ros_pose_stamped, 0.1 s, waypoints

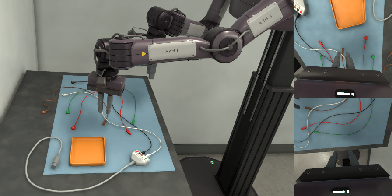R 441 31 135, 0 0 -100, 0 -100 0, 35. L 615 176 64, 0 0 -100, 95 -32 0, 16. Camera 671 953 566, -21 -84 -49, -98 17 13
right_pose: {position: {x: 0.4415, y: 0.0307, z: 0.1349}, orientation: {x: 1.000, y: 0.001, z: -0.002, w: 0.002}}
right_gripper: {position: 0.0353}
left_pose: {position: {x: 0.6147, y: 0.1763, z: 0.0636}, orientation: {x: -0.814, y: -0.581, z: -0.002, w: 0.001}}
left_gripper: {position: 0.0162}

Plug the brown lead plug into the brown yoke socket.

right_pose: {position: {x: 0.4414, y: 0.0302, z: 0.1210}, orientation: {x: 1.000, y: 0.000, z: 0.000, w: 0.000}}
left_pose: {position: {x: 0.6144, y: 0.1761, z: 0.0497}, orientation: {x: -0.817, y: -0.577, z: -0.008, w: -0.001}}
